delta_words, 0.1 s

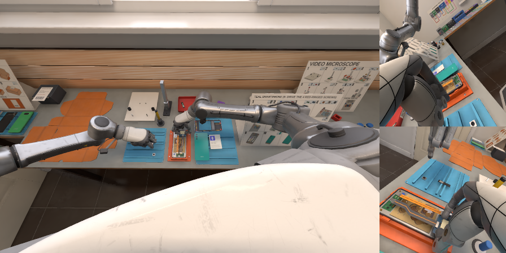R -40 695 353, 2 97 -25, -100 2 0, 11, tips 17 32 123, 18 69 124, 7 48 67, -11 46 60. L -187 641 256, 31 95 0, -95 31 0, 0, tips 23 -48 87, 19 -52 134, 6 -47 80, -11 -44 71. Base. Head -18 60. Camera 743, 0 87 50, 100 0 0

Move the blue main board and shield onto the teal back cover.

R right 6 up 4 close 11t500513496i502488495m500500500r500499500 L right 0t500500500i499499500m500500500r500500500 B500500500 E501500
